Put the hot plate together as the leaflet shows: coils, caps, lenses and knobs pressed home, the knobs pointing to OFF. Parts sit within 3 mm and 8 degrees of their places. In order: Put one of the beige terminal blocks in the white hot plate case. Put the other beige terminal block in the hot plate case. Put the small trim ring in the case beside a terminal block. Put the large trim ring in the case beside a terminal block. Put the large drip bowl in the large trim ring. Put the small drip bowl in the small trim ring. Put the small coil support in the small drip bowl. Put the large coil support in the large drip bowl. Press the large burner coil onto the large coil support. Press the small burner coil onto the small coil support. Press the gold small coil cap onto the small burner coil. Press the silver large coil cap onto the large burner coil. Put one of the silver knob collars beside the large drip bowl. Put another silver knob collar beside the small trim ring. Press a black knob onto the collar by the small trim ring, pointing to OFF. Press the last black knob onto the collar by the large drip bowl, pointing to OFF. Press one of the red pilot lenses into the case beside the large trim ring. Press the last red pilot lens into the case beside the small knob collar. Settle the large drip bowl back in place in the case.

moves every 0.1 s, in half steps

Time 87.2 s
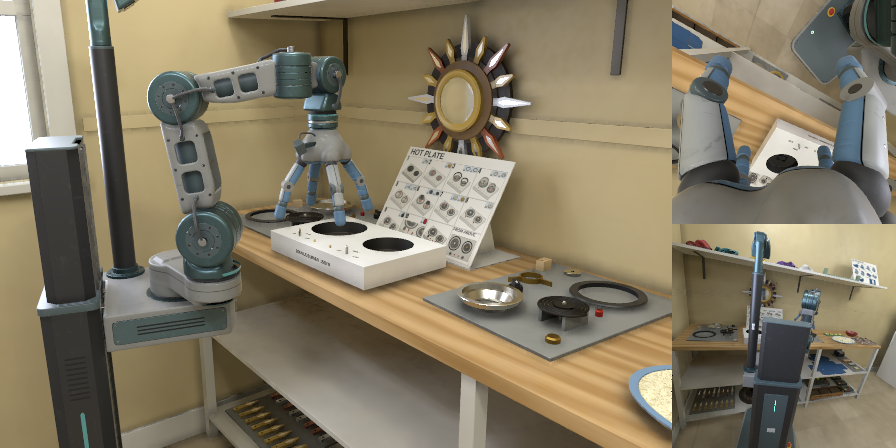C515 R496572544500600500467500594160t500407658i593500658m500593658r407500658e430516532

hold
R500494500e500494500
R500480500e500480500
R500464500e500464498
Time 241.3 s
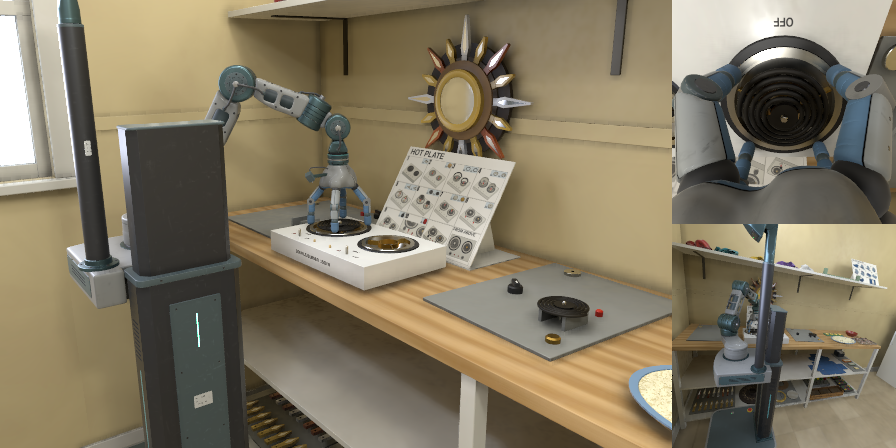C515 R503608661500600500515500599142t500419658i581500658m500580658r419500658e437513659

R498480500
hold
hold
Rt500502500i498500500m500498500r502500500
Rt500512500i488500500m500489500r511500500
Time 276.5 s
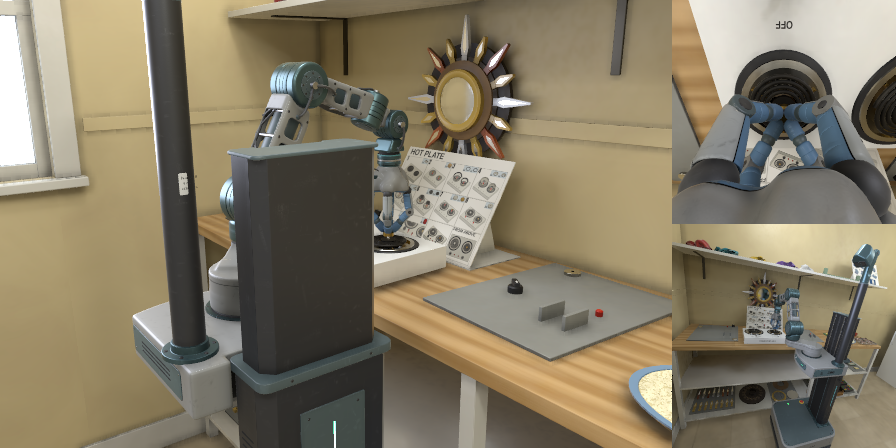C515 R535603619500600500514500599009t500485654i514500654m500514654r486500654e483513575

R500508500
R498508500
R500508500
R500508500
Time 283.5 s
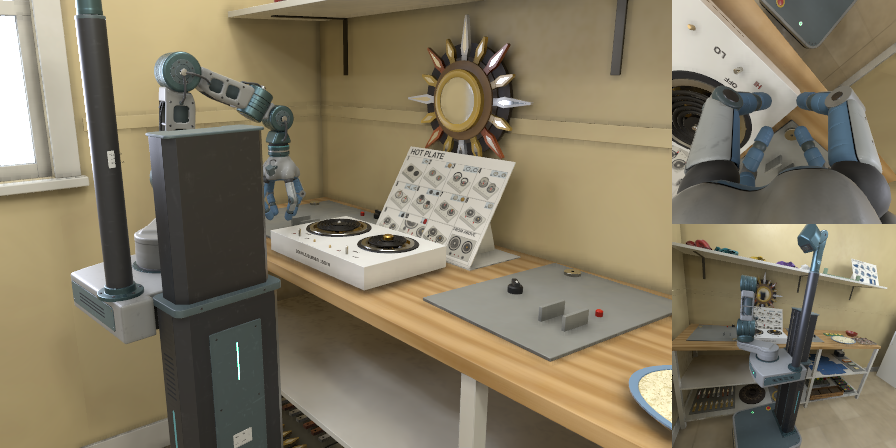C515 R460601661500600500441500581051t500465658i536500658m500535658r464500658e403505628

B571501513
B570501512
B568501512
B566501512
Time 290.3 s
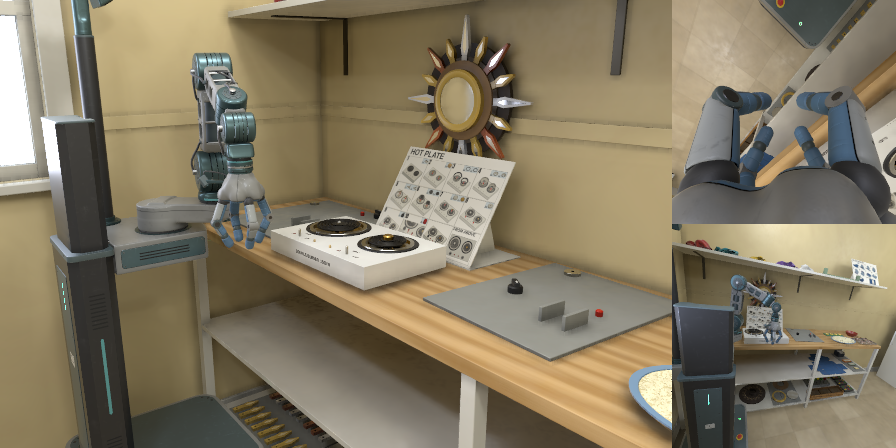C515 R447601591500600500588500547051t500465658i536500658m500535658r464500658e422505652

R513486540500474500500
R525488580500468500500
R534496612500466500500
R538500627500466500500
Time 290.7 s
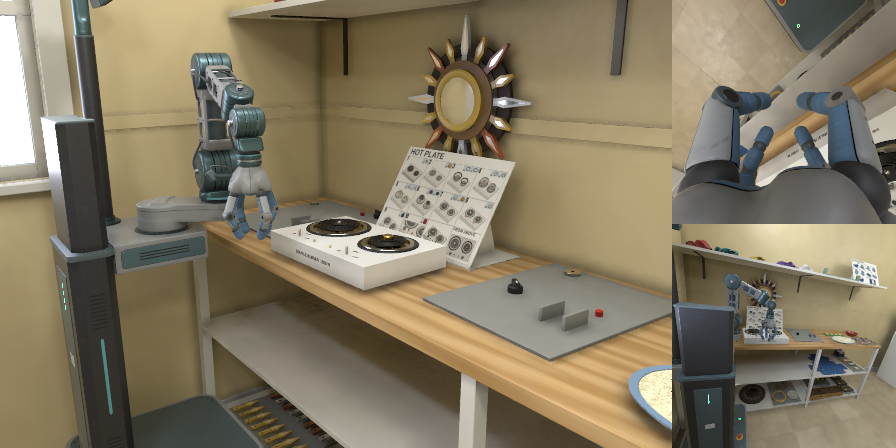C515 R450599602500600499578500563051t500465658i536500658m500535658r464500658e419505664

R536502630500468500500
R536504628502468500500
R536506630502466500500
R534506630502466500500
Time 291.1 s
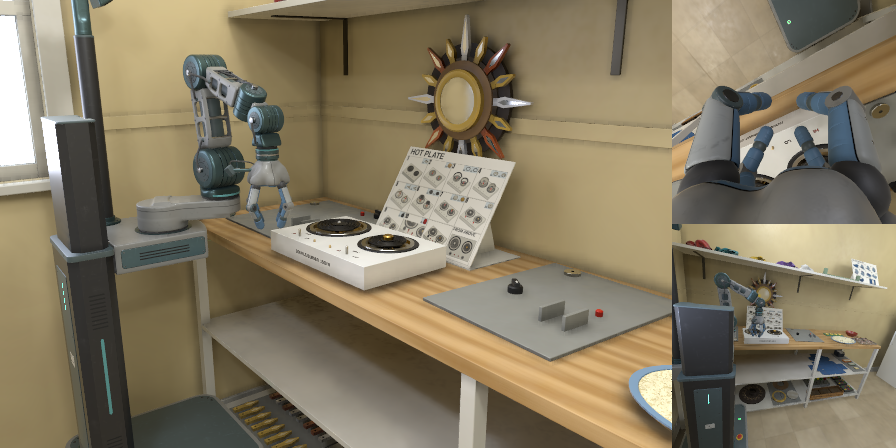C515 R458600630500600499561501579051t500465658i536500658m500535658r464500658e411506679

R532506630502468500500
R530506630502468500500
R528506630502468500500
R528506632502468500500
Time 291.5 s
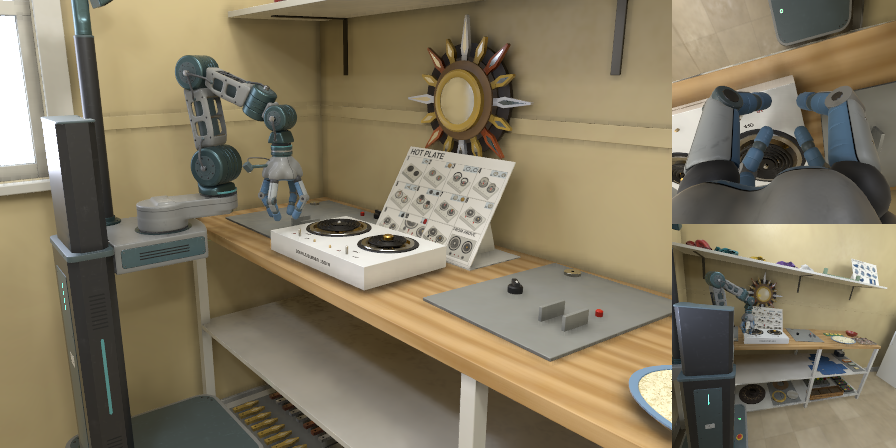C515 R466601660500600499537501593051t500465658i536500658m500535658r464500658e405506685

R528506632502466500500
R526508632502466500500
R524508630502468498500
R522508632502468498500
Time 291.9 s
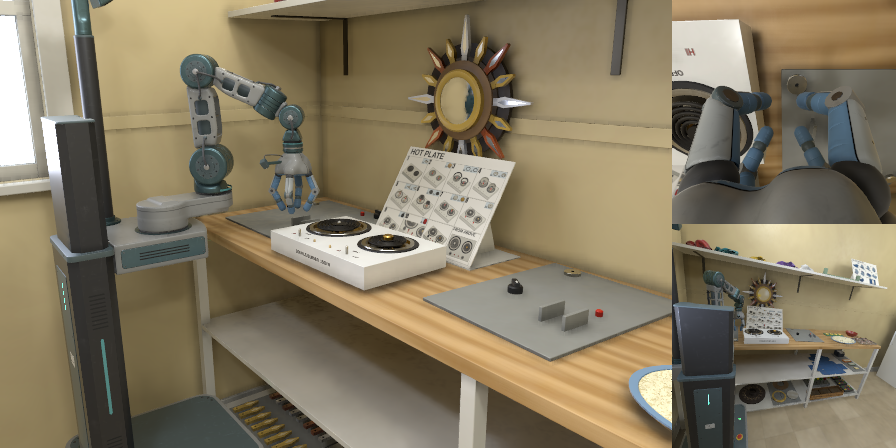C515 R471603688500600499514501599051t500465658i536500658m500535658r464500658e407505688

R522506632502468500500
R520508632502466500500
R520508632502466498500
R516508632502468498500
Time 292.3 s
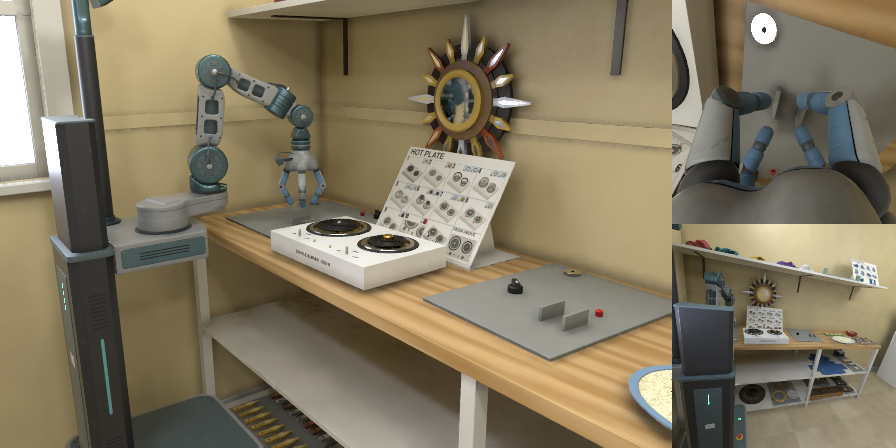C515 R475605716500600499490501600051t500465658i536500658m500535658r464500658e415506695

R516508632502468500500
R516508632502468500500
R516508632502466500500
R512508632502466498500
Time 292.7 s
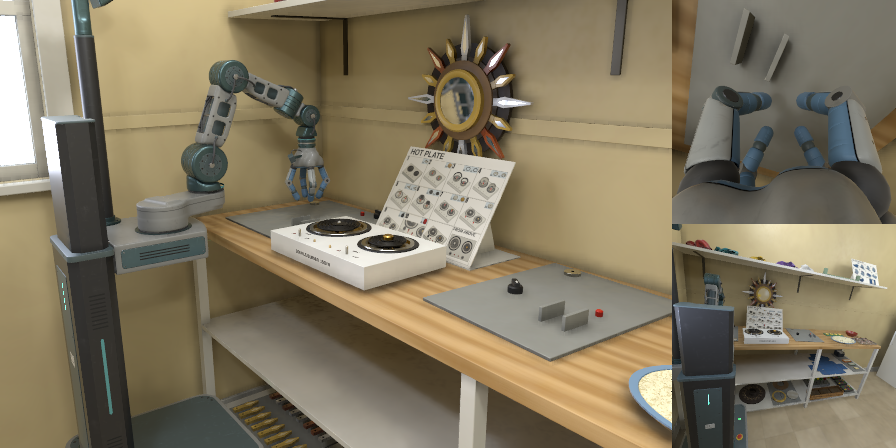C515 R478606744499600499467500594051t500465658i536500658m500535658r464500658e424510708

R512510632502468498500
R512510632502468498500
R512510632502468500500
R510510632502468500500
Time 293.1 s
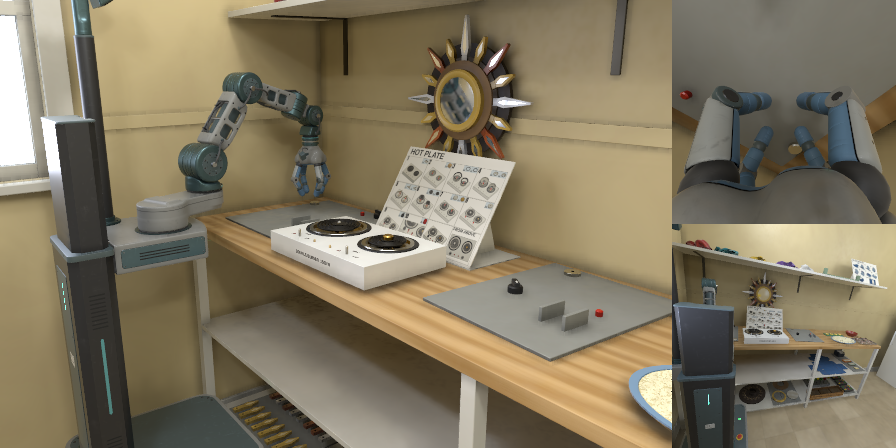C515 R479608769500600499448500585051t500465658i536500658m500535658r464500658e431520724

R508510630502468498500
R506510618502466498500
R505508600502468500500
R507506572502474500500
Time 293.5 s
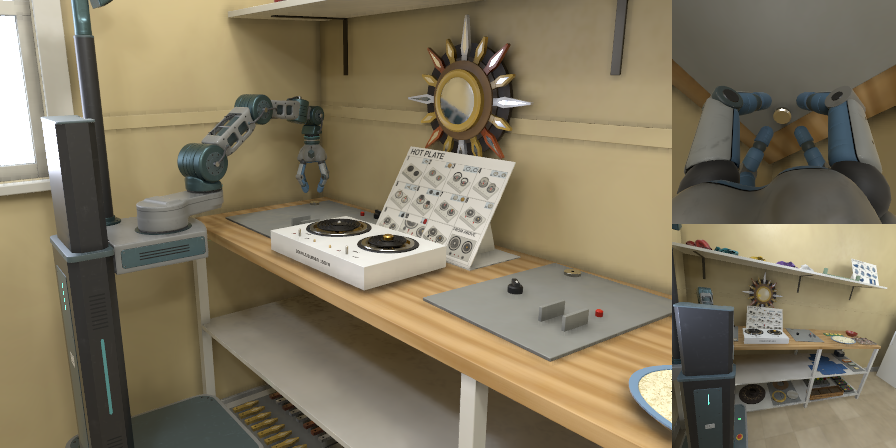C515 R480610797500600499427500569051t500465658i536500658m500535658r464500658e437538740

R507504546502482500500
R504502522
hold
hold
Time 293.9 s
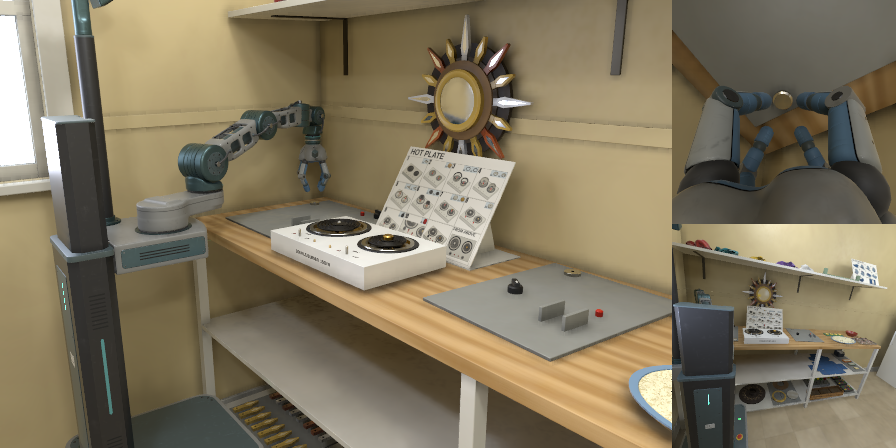C515 R480611804500600500422500562051t500465658i536500658m500535658r464500658e438548745

hold
hold
hold
hold
R502500498
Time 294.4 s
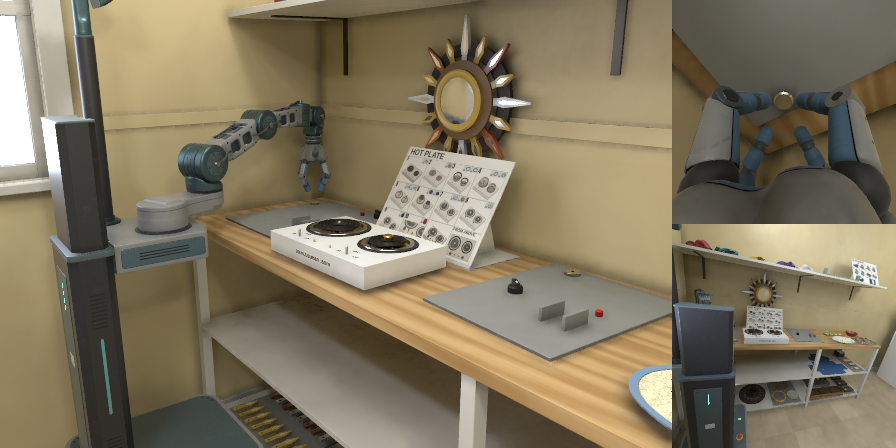C515 R480611804500600500422500563051t500465658i536500658m500535658r464500658e439548745

hold
hold
R502500500
hold
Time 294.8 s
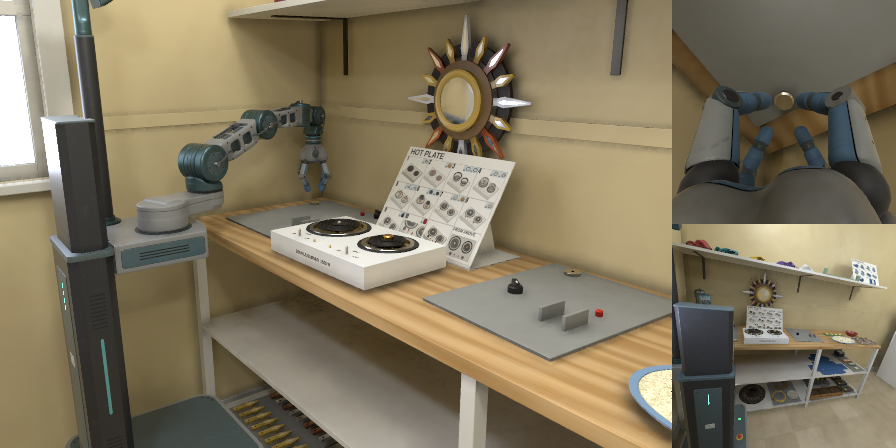C515 R481611803500600500422500563051t500465658i536500658m500535658r464500658e439548745

hold
R500520500
R500542502
R500552502
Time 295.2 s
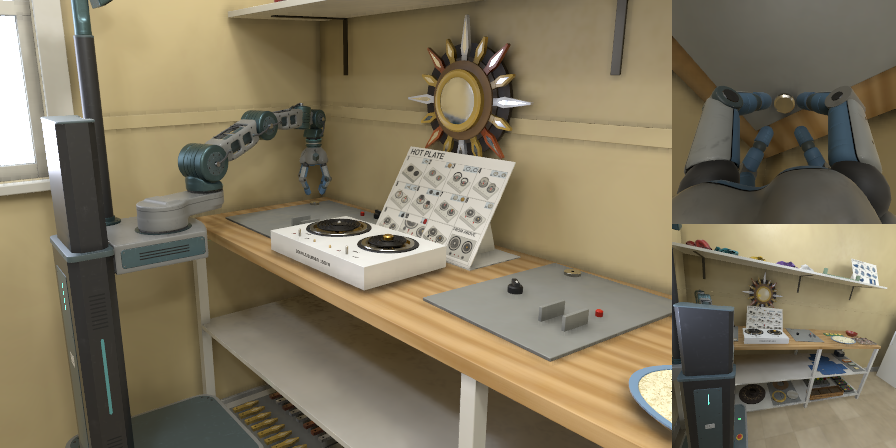C515 R481615803500600500422500563051t500465658i536500658m500535658r464500658e439549745

R500546500
R500534498
R500524500t500506500i493500500m500493500r507500500
R500514502t500512500i487500500m500487500r513500500
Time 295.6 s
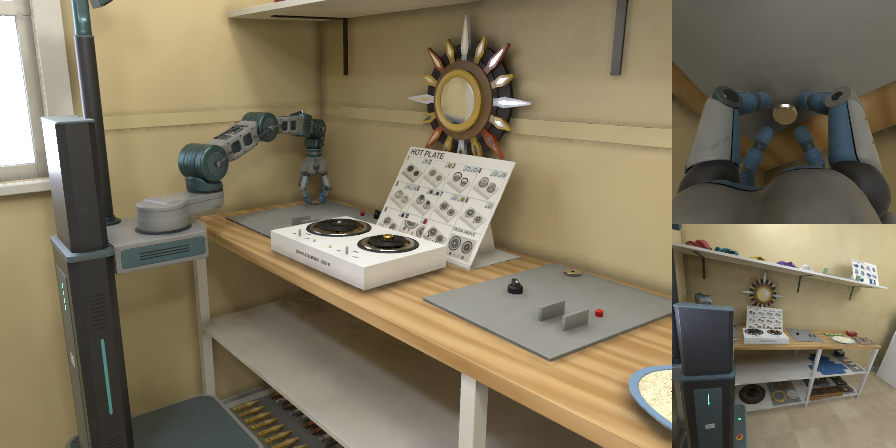C515 R481623804500600500422500563049t500466658i535500658m500534658r465500658e439550745

R498508500t500512500i487500500m500487500r513500500
Rt500503499i495500498m500495498r505500498
R500500500t500508496i487500494m500486494r513500494
Rt500515492i476500487m500476487r523500487
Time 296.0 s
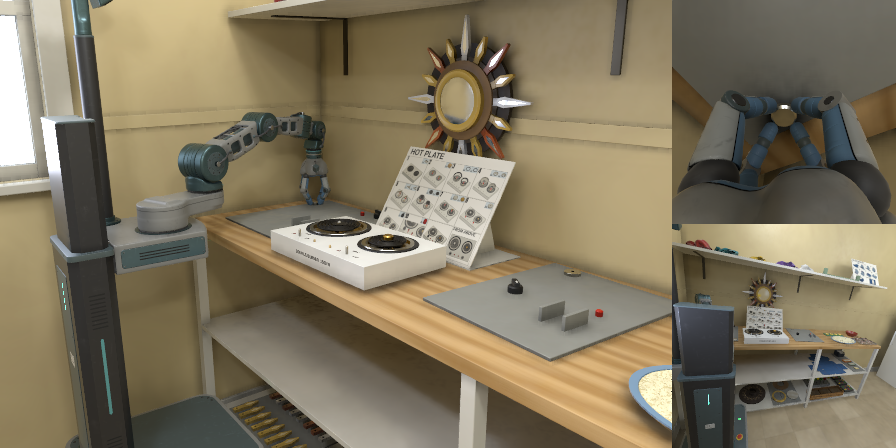C515 R481624804500600500422500563032t500474657i526500657m500525657r475500657e439550745

Rt500520490i471500484m500471484r528500484
Rt500518491r527500485
R500492500t500515493i475500486m500475486r523500488
R500474500r519500489
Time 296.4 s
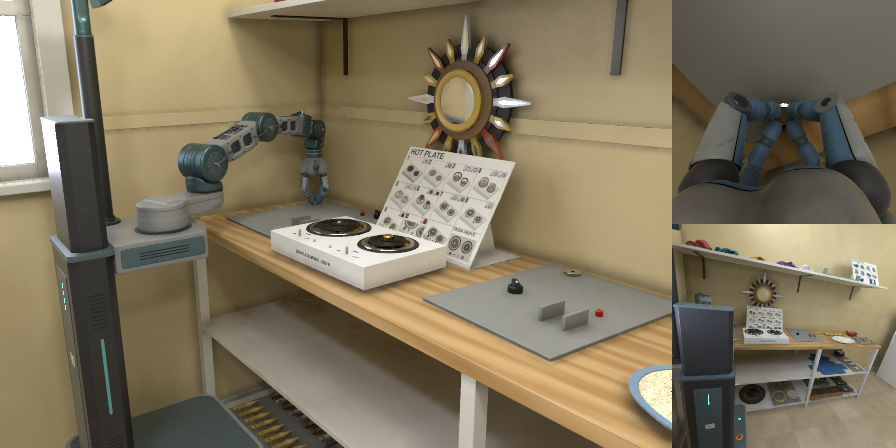C515 R481623804500600500422500563016t500481654i518500654m500517654r482500653e439550745

R500436496i479500488r520500489
R502396492
R504380480500504500500
R507382458500514500500
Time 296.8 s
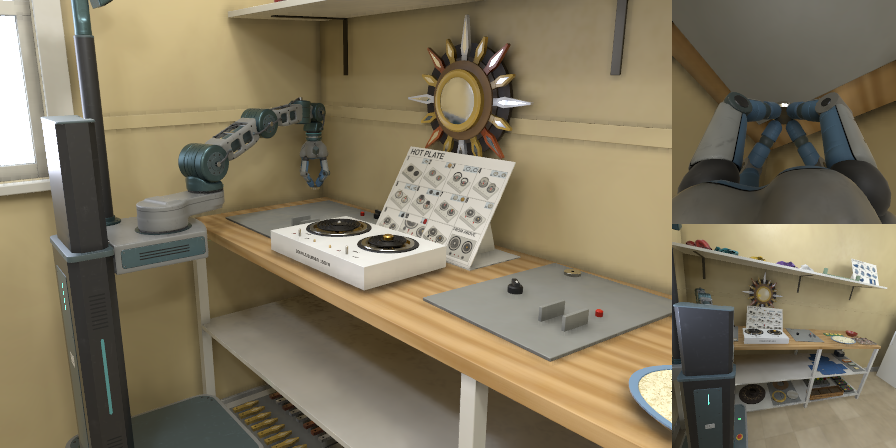C515 R481605802500600500423500563016t500481654i518500654m500517654r483500654e439546743

R511400428500522500500
R515428402500524500500
R518456384498524502500
R520474376498524502500
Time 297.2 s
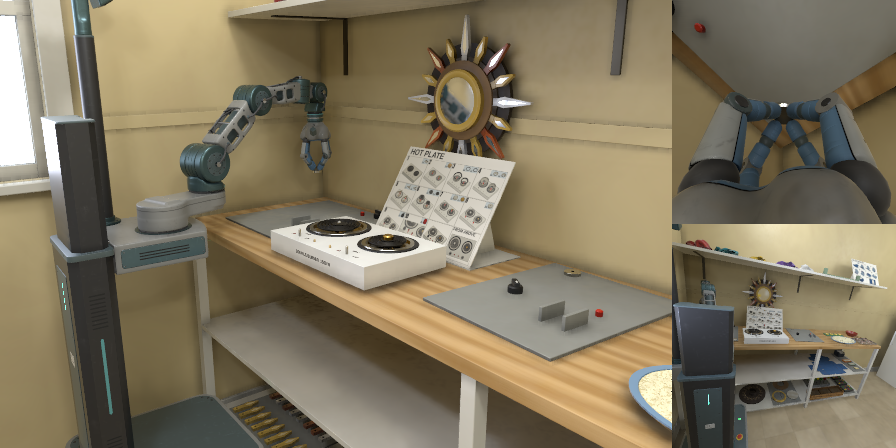C515 R484589784500600501434500575016t500481654i518500654m500517654r483500654e436526729

R520488370498526502500
R520498368498526500500
R520504370498524500500
R520506370498524500500
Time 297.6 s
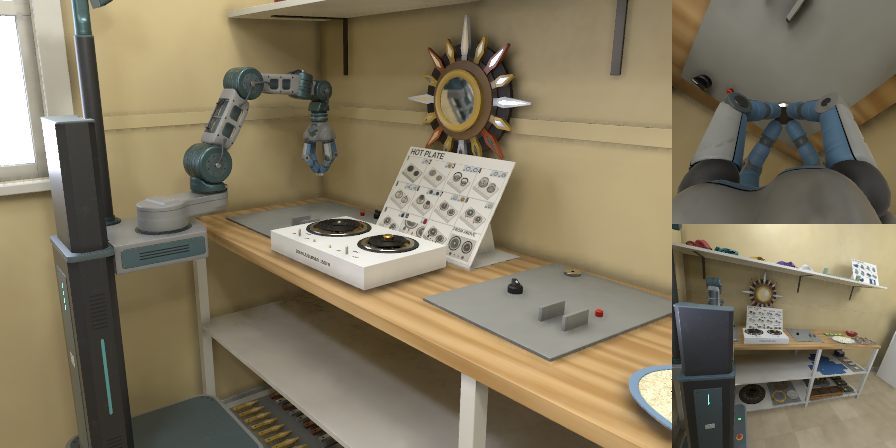C515 R488587756501600501449500586016t500482654i518500654m500517654r483500654e432513711

R522510370498526502500
R520512370500526502500
R520514372500524500500
R520514372498524500500
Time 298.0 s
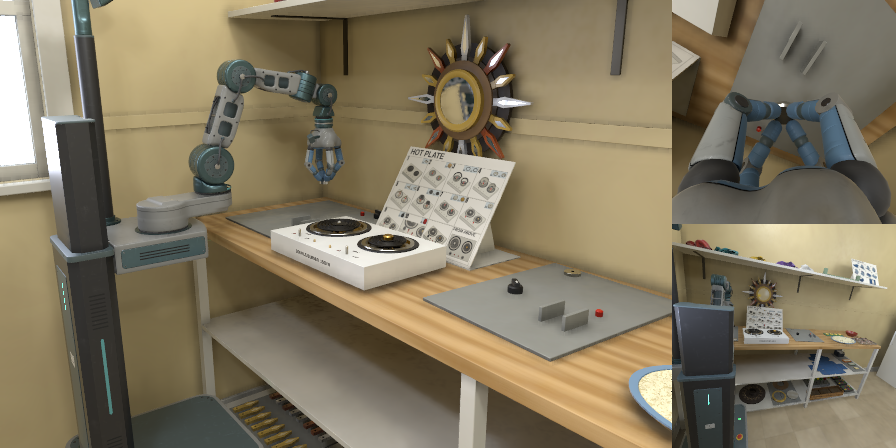C515 R493590729500600501466499594016t500482654i518500654m500517654r483500654e430509697

R520516372498524500500
R522518372498524500500
R522518370498526500500
R520520372500526502500
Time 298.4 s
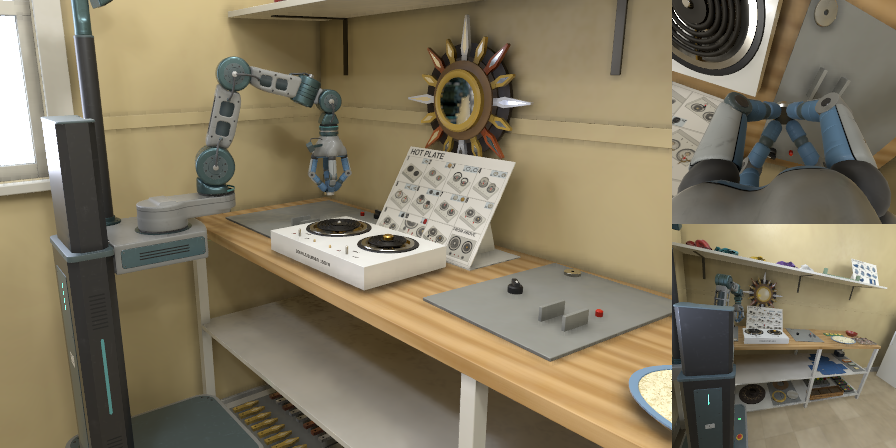C515 R497593702500600500483500599016t500482654i518500654m500517654r483500654e430507687

R520522374500526500500
R520522372498524500500
R520520380498524500500
R519520394500524500500
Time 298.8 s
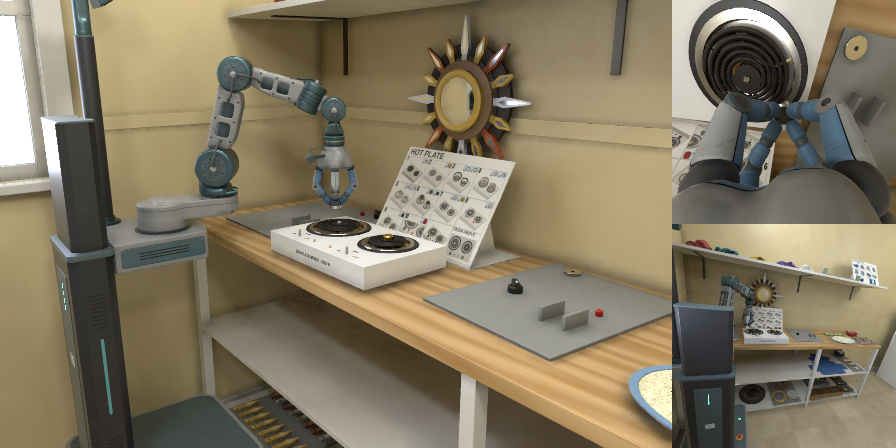C515 R501598675500600500501500600016t500482654i518500654m500517654r483500654e434507677

R515518414500524500500
R509514440498518500500
R505508464498510500500
hold
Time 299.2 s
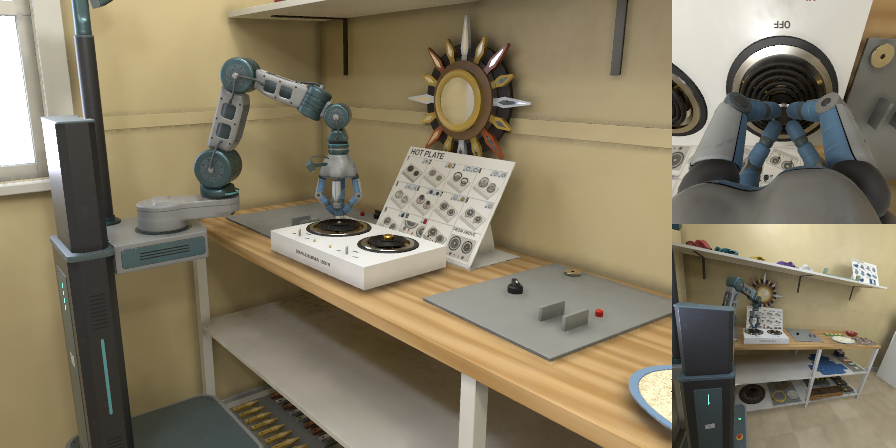C515 R504601661500600500514500599016t500482654i518500654m500517654r483500654e438508671

R500500496
hold
hold
hold
hold
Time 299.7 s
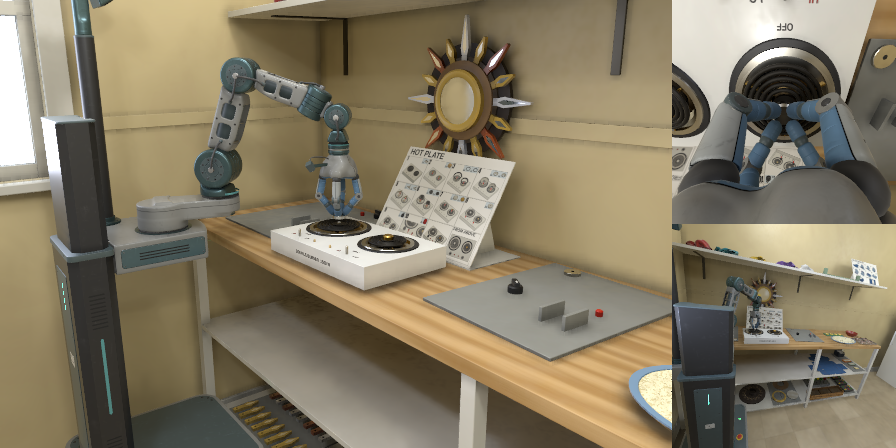C515 R504601661500600500514500599016t500482654i518500654m500517654r483500654e438508671

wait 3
R500500502
R498504502
R498506502
R500508502
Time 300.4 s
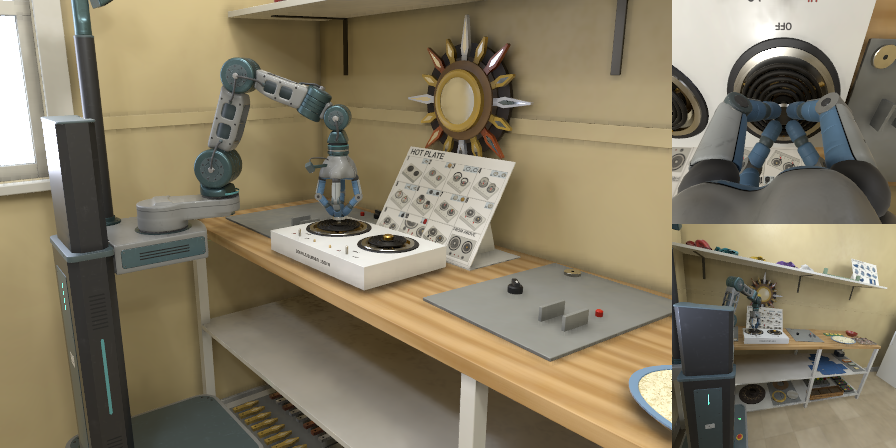C515 R503602661500600500514500599016t500482654i518500654m500517654r483500654e438508671

R500508500
R500510500
R500508500
R500508500
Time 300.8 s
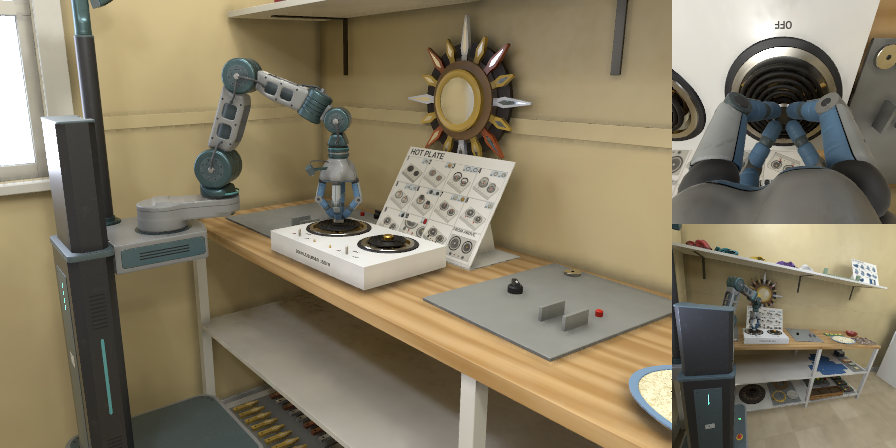C515 R503604661500600500514500599016t500482654i518500654m500517654r483500654e439508671

R500508500
R500508500
R500508500
hold
R500500500
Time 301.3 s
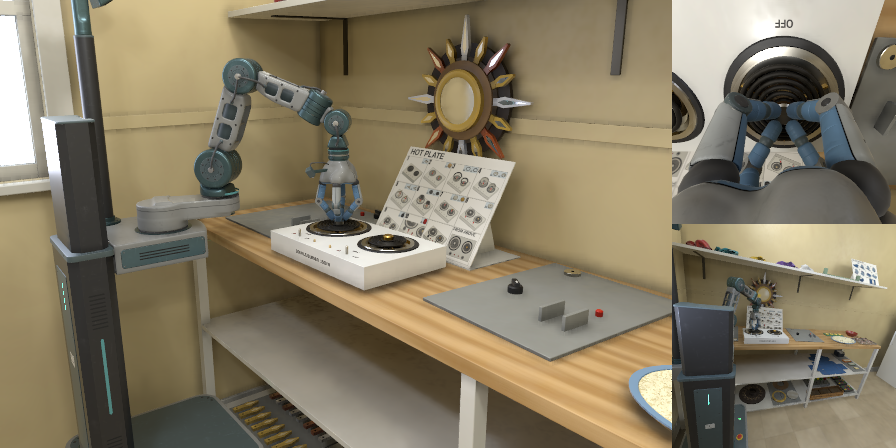C515 R504605661500600500514500599016t500482654i518500654m500517654r483500654e439509671

hold
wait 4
R498508500500502500500t500515492i474500484m500475484r524500485
R498516500t500521487i466500475m500467475r533500476
R498524500t500522486i465500473m500466474r534500474
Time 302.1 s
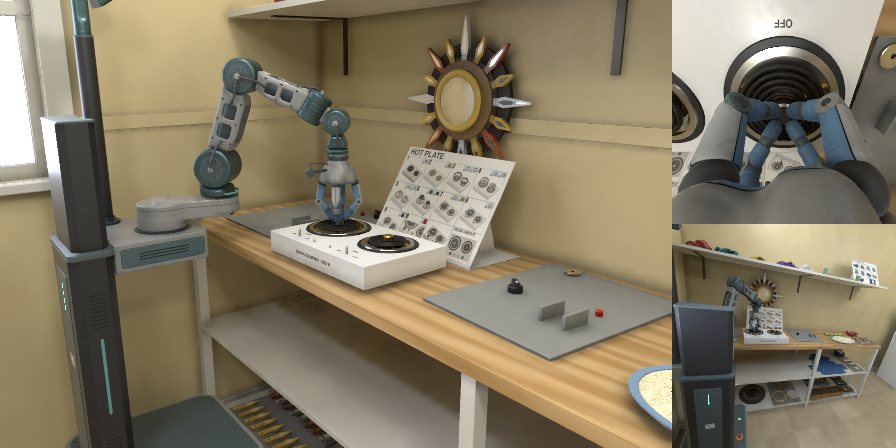C515 R504605661501600500515500599016t500482654i518500654m500517654r483500654e439509671

R500532500i464500473m500465473
Rr535500474
Rt500523485i463500472m500464472r536500473
Ri463500471r536500472
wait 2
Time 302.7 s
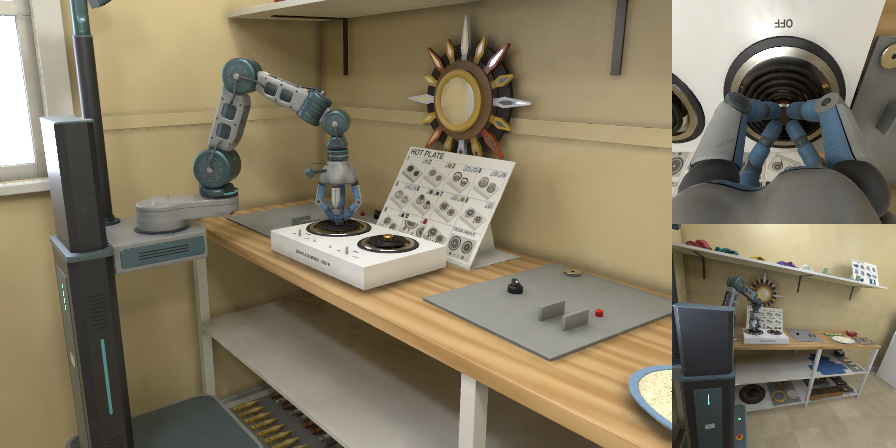C515 R504605661501600500515500599016t500482654i518500654m500517654r483500654e440509671

R500516502
R500504502
R498500502t500515491i473500482m500474482r526500483
Rt500499499i496500496m500497497r504500497
Rt500486503i513500503m500514503r486500503
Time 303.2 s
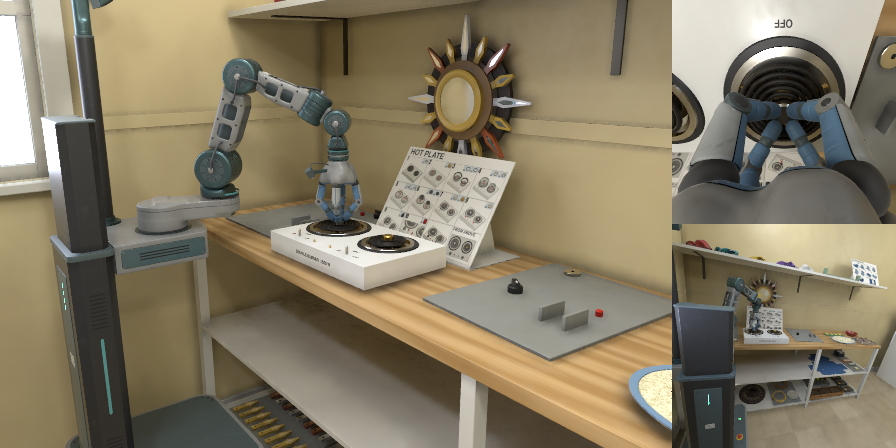C515 R504605661500600500515500599016t500481654i518500654m500517654r483500654e439509671

Rt500484504i517500504m500518504r483500504
R500500500t500483505m500519505r480500505
Rt500494502i508500502m500509502r489500503
Rt500499500m500502500r497500500
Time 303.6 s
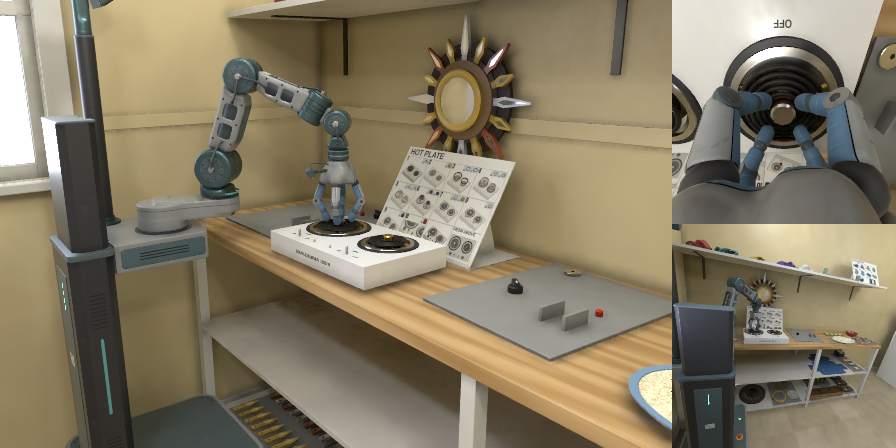C515 R504605661500600500515500599051t500464658i533500658m500534658r465500658e439509671

Rt500502500r501500500
hold
Rt500501500r501500500
Rr501500500
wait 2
R498480502
R490462506t500498500i502500500m500502500r498500500
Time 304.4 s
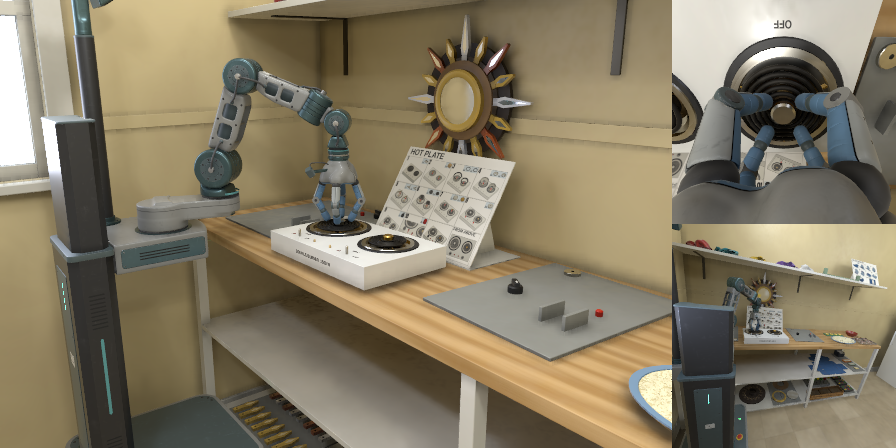C515 R503604661500600500515500599048t500466658i534500658m500534657r466500658e439508671

R458462527
R425476547
R405496561
R399516563
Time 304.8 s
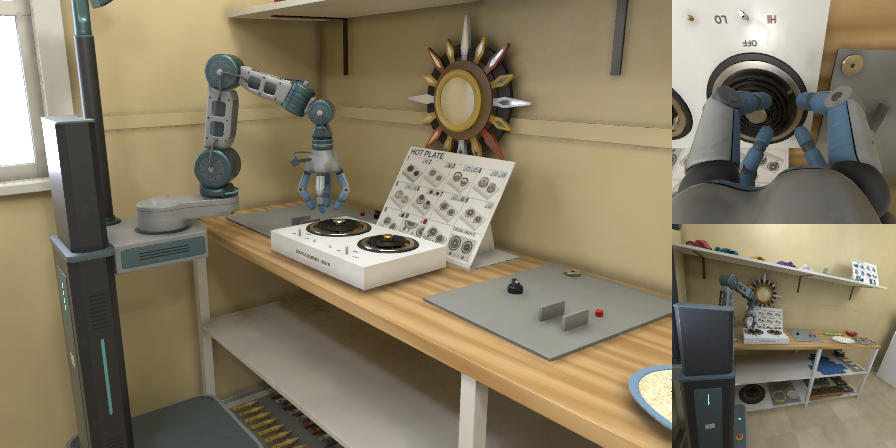C515 R490599670501600500515500599052t500465658i535500658m500535657r464500658e424505676

R399530561
R401534559
R413534553
R427534545e446504529
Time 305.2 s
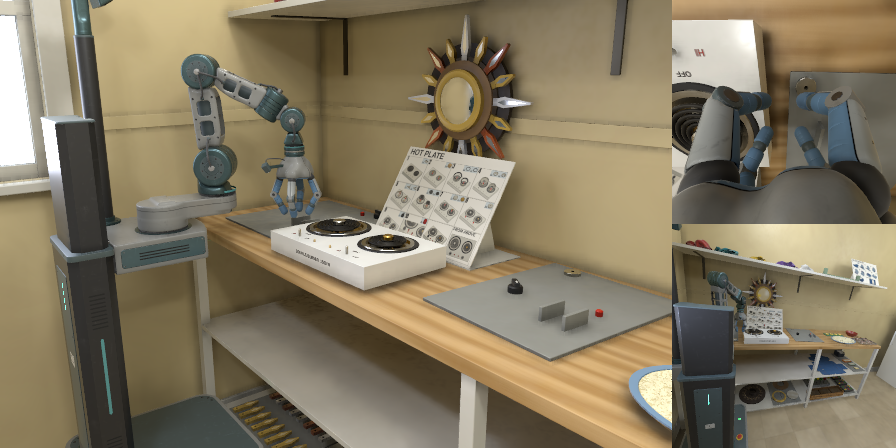C515 R470606682501600500515500599052t500465658i535500658m500536657r464500658e407505682

R448530533e468502530
R468524520e486500526
R486514508e498498514
hold
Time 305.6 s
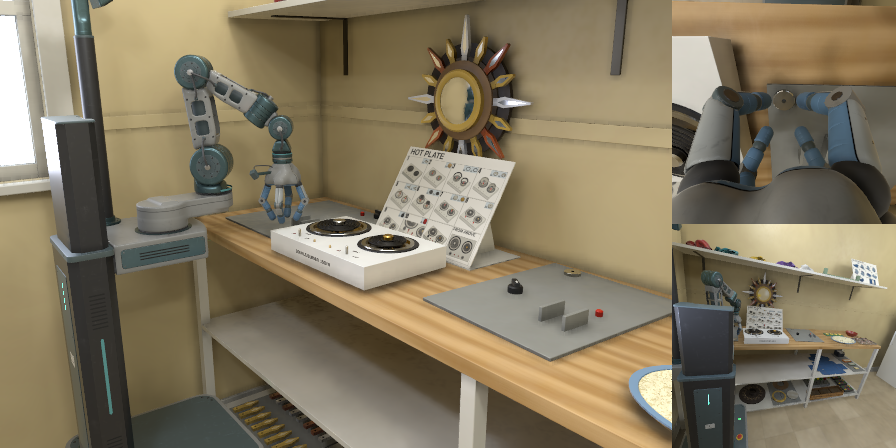C515 R462611687500600500515500599052t500465658i536500658m500536657r464500658e402505687

hold
hold
R502520500
R502542500e532496512
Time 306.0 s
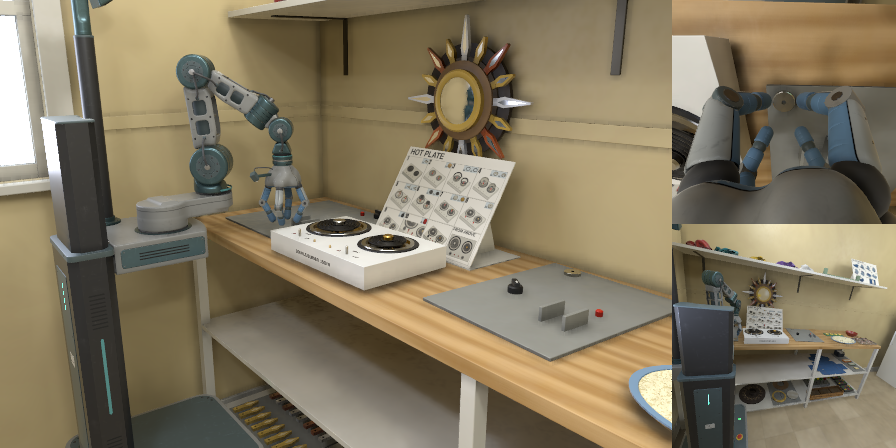C515 R462613687500600500515500599052t500465658i536500658m500536657r464500658e404505687

R500550500e540498517
R500544502e538500515
R500534500e530500510
R500526498500500498500e522500506
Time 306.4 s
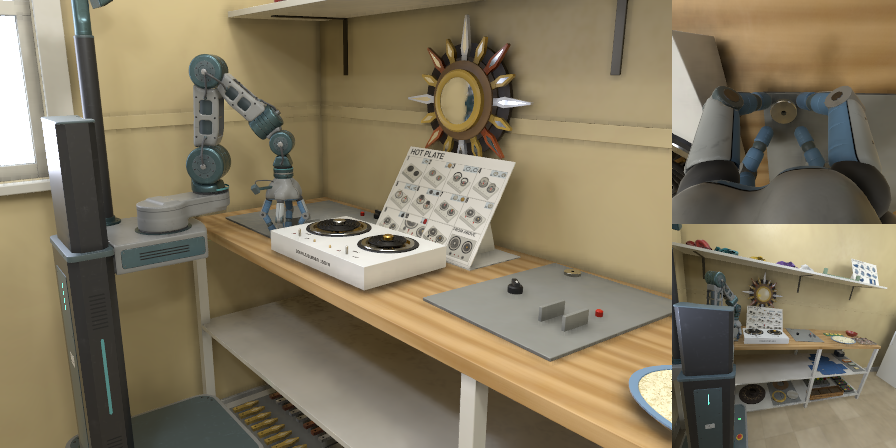C515 R463622687500600500515500599052t500465658i536500658m500536657r464500658e412505690

R500514500e510500504
R500506500t500507500i493500500m500494500r506500500e504500504
Rt500513500i487500500m500488500r512500500e500502504
Rt500513500i487500500r512500500
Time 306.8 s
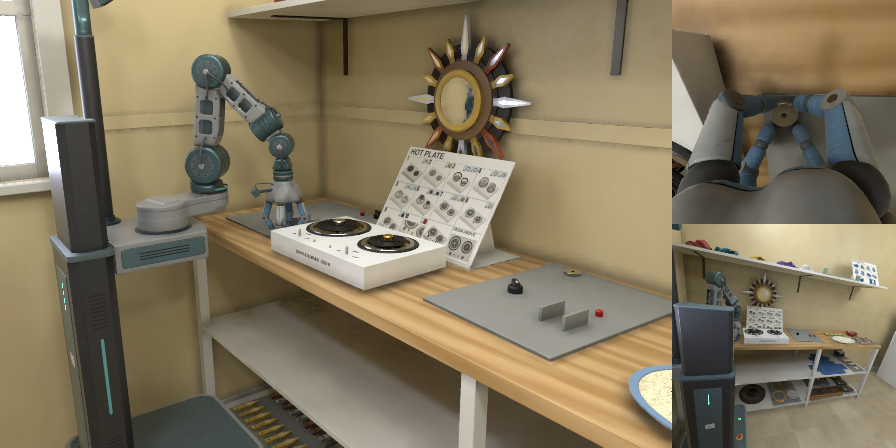C515 R463623687500600500515500599036t500473658i528500658m500529657r471500658e414505691

Rt500511500i488500500m500488500r513500500
Rt500501500i497500500m500498500r506500500
Rt500505497i492500496m500493497r507500497
Rt500505497i491500495m500493496r506500496
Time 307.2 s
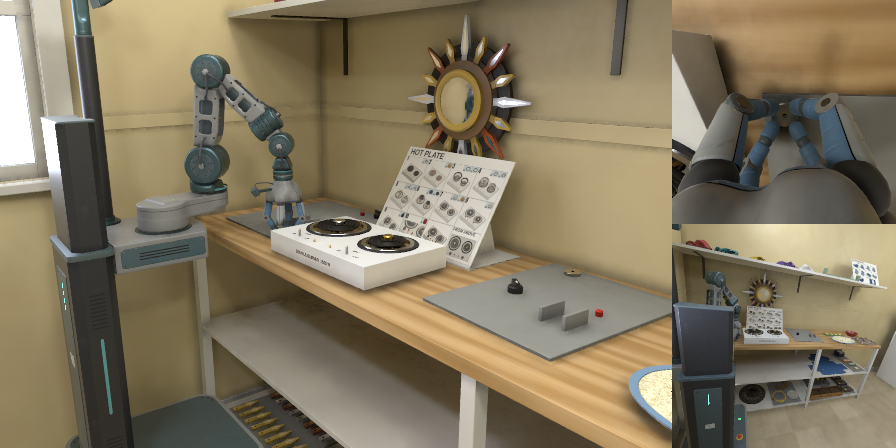C515 R463623687501600500515500599024t500479657i521500657m500522657r479500657e413505691

Rt500508497i490500496m500491497r508500496
Ri492500497m500493497r507500497
Rt500506498i491500497m500492497r508500497
Ri490500496m500490496r510500496
Rt500507497i489500495m500489495r511500495
R498492500t500508496i488500494m500488494r512500494
R498470500t500509496i487500494m500487494r513500494
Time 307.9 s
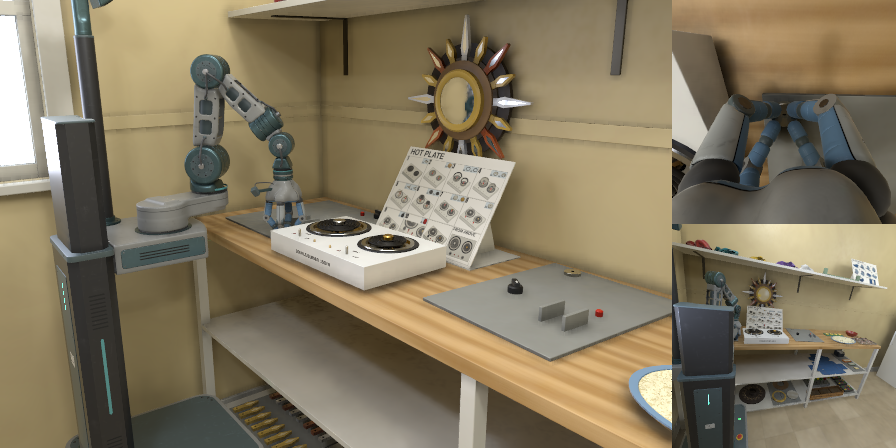C515 R462623687500600500515500599020t500482656i519500657m500521656r480500657e412505691

R504438486i485500493m500486493r514500493e454498517
R511410464t500510495i484500492m500484492r516500492e450498523
R521408434e474500508
R533432400t500512494i482500490m500482491r518500491
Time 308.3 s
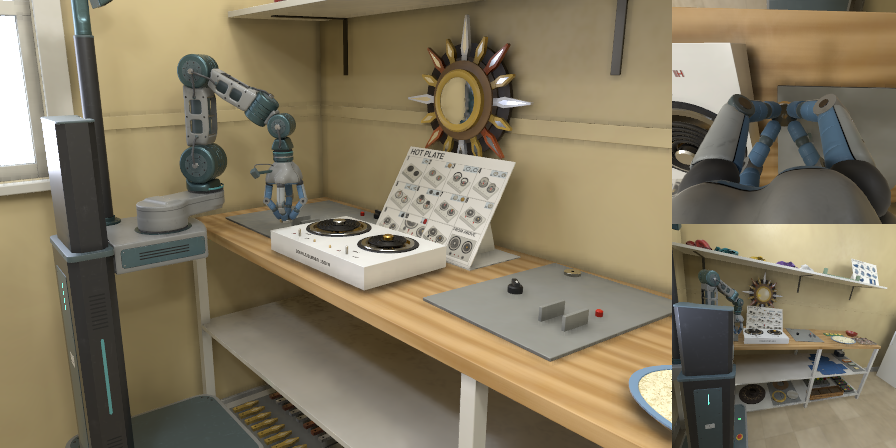C515 R464609682501600500515500599020t500482657i519500657m500521656r480500657e404505694

R540458375i481500490m500481490r519500490
R540474369t500513493i480500489m500480489r520500489
R536482377t500514493i479500488m500479489r521500489
R532490392t500515492i477500487m500478488r522500487
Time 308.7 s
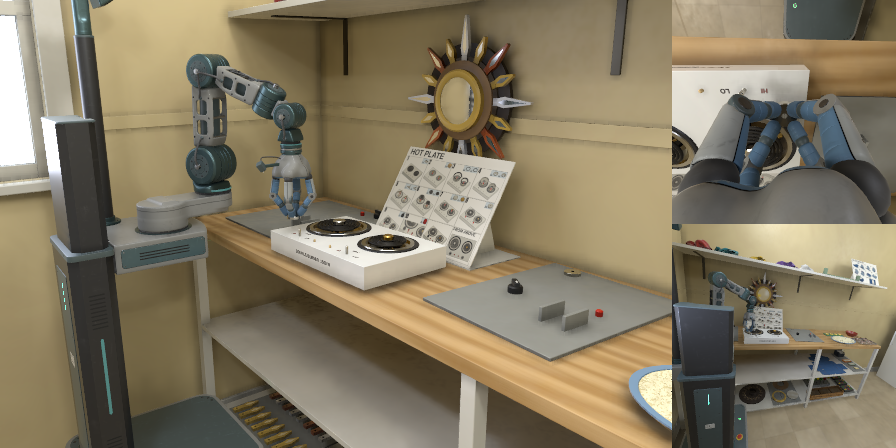C515 R472600654500600500515499599020t500482656i519500657m500521656r480500657e414505685

R525500416i476500486m500476487r523500487
R517512446t500516491i475500485m500475486r524500486
R510514472t500517491i474500484m500474485r525500485
Rt500518490m500473484r526500484
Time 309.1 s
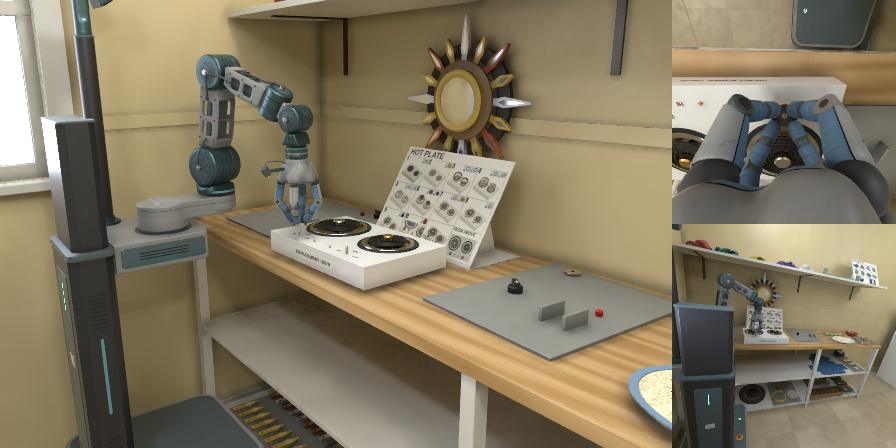C515 R476601641500600500515500599020t500482656i519500657m500521657r480500657e422506677

R500502498i473500483r527500484
hold
hold
R500500500
R500502498
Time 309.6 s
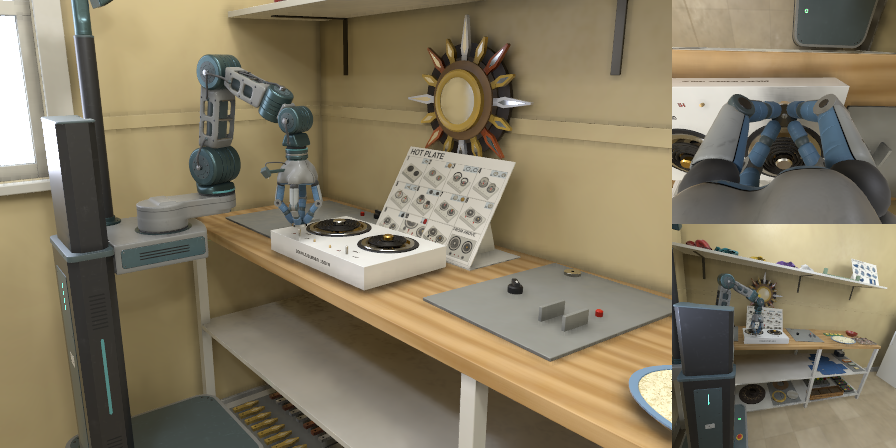C515 R476601641500600500515500599020t500482656i519500657m500521657r480500657e422506677

R500506498
R500508498
R500508500
R500510500
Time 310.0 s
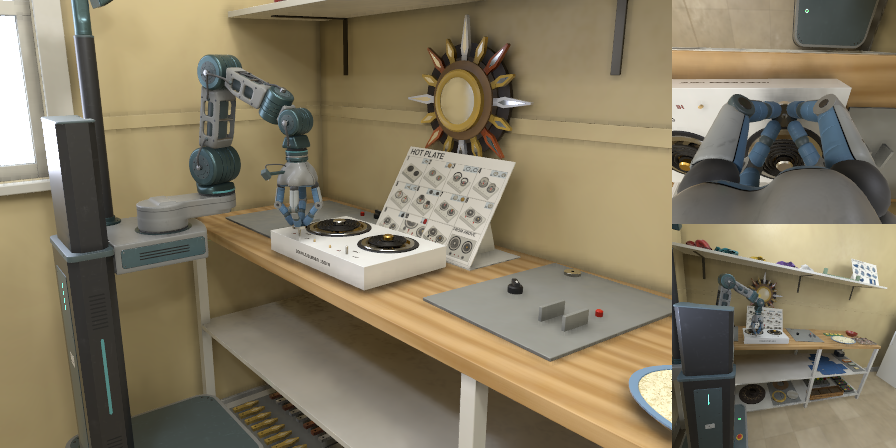C515 R476603641500600500515500599020t500482656i519500657m500521657r480500657e422506677

R500510500
R500510500
R498510500
R498510500
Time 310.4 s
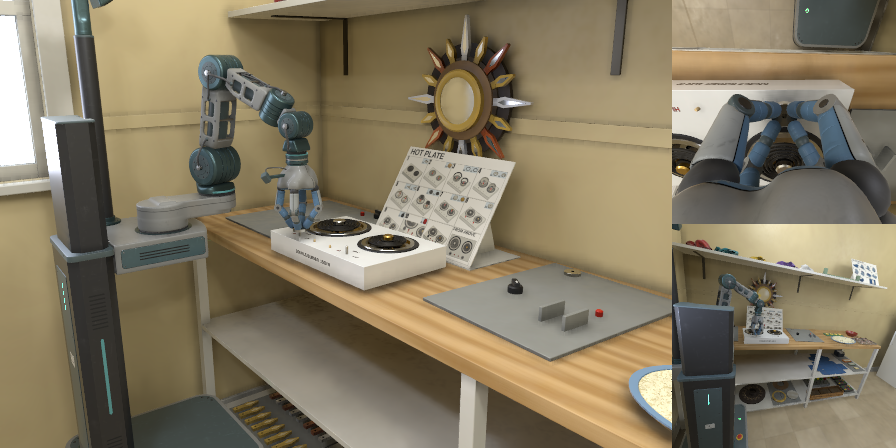C515 R476605641500600500515500599020t500482656i519500657m500521657r480500657e423506676

R500508500
R500508500
R500510500
R500510500
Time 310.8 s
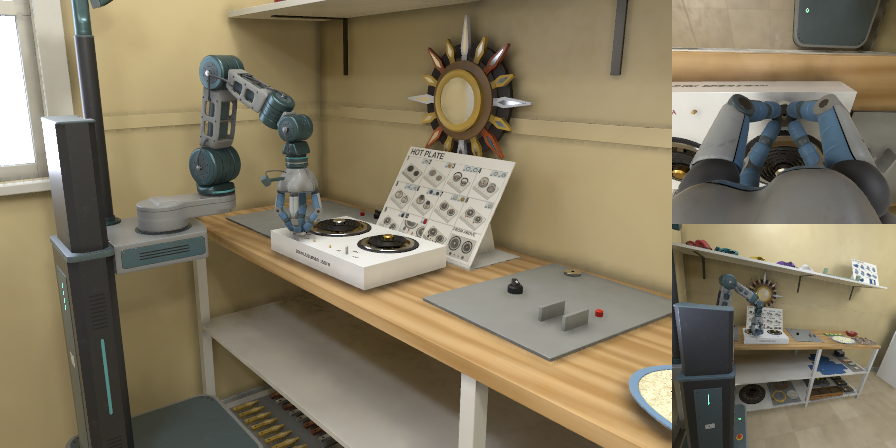C515 R476607641500600500515500599020t500482656i519500657m500521657r480500657e424506676

R500508500
R500508500
R500506500
R500506500
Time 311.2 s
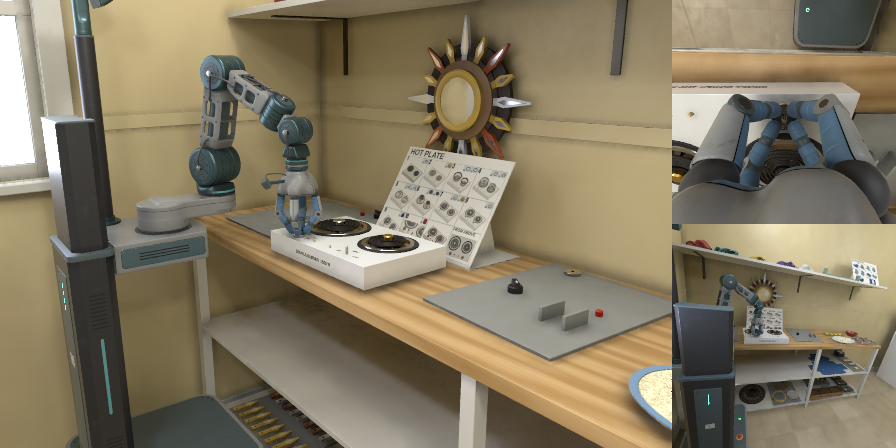C515 R476609641500600500515500599020t500482656i519500657m500521657r480500657e425506675

R500504500
R500500500
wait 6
Rt500512493i481500488m500480488r519500488
Rt500498498i498500496m500496496r503500496
Rt500487501i512500501m500509501r489500501
